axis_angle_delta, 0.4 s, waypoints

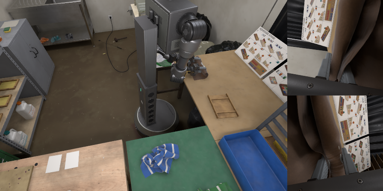R 424 -88 888, 96 -21 -17, 17 -5 98, 29. L 464 50 890, 94 -29 -17, -16 5 -99, 18. Base. Camera -466 -911 1864, 21 60 -77, 93 -37 -4

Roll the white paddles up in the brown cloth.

right position: 0.0 0.0 0.2; gripper: 4.5
left position: 0.0 0.0 0.0; rotation: 0.64 -0.71 -0.28 0.2; gripper: 1.4
base: 0.0 0.0 0.0
